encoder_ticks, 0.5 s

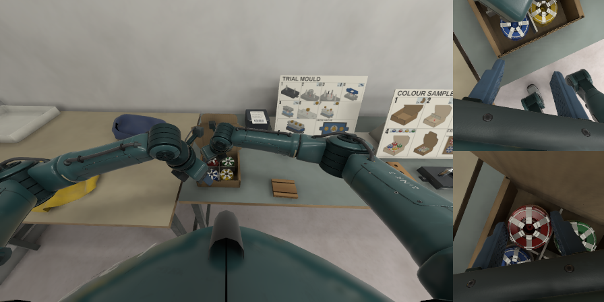R joints 71 11 -89 80 55 -63 40, 535 59 56, 36 26 -90, 57 -82 -1, 56. L joints 61 40 -71 126 60 -88 41, 391 80 130, 26 -21 -94, -63 -78 0, 60. Torso joints 407. Base. Head 0 46. Camera 110 0 536, 70 0 -72, 0 -100 0
2853,2171,1032,2960,2677,1332,2508,56,2747,2499,1241,3485,2725,1051,2513,60,407,0,0,2048,2047,2570

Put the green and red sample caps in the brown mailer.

2868,2126,1041,2864,2771,1304,2374,52,2747,2499,1241,3484,2725,1051,2513,60,407,0,0,2048,2048,2570
